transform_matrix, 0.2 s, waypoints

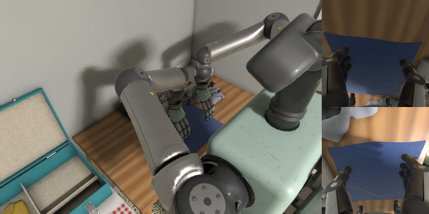R 473 -308 56, 0 0 -100, -100 -1 0, 119, tips 0 -69 145, 23 68 147, 0 68 146, -23 68 147. L 473 -125 56, 0 1 -100, 100 3 0, 120, tips 0 70 145, 23 -68 147, 0 -68 147, -23 -68 147. Base. Camera -14 406 886, 53 -49 -69, -70 -72 -3
right matrix: 0.015 -1.000 -0.004 0.473 -1.000 -0.015 -0.001 -0.308 0.001 0.004 -1.000 0.056; gripper: 0.119; thumb: 0.000 -0.069 0.145; index: 0.023 0.068 0.147; middle: 0.000 0.068 0.146; ring: -0.023 0.068 0.147
left matrix: -0.026 1.000 -0.004 0.473 1.000 0.026 0.006 -0.125 0.006 -0.003 -1.000 0.056; gripper: 0.120; thumb: 0.000 0.070 0.145; index: 0.023 -0.068 0.147; middle: 0.000 -0.068 0.147; ring: -0.023 -0.068 0.147
base: 0.000 0.000 0.000

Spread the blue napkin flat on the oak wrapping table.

right matrix: 0.014 -1.000 -0.004 0.475 -1.000 -0.014 -0.001 -0.308 0.001 0.004 -1.000 0.056; thumb: 0.000 -0.070 0.144; index: 0.023 0.068 0.146
